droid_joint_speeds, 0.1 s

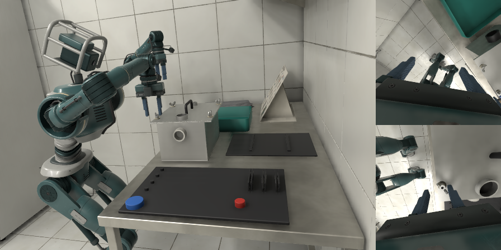R joints 114 32 -86 108 -65 99 -13, 377 -89 202, 0 0 -100, 100 3 0, 44. L joints 158 64 -119 106 -54 114 -108, 327 330 302, 0 0 -100, 49 -87 0, 110. Torso joints 266. Base. Camera 702 -1213 464, -16 95 -27, 99 14 -10

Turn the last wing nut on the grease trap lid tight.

[-0.06, -0.29, -0.04, -0.36, -0.10, 0.00, -0.09, 0.60, -0.01, 0.01, -0.01, -0.01, -0.01, 0.00, -0.02, 0.00, -0.001, 0.000, 0.000, 0.00]
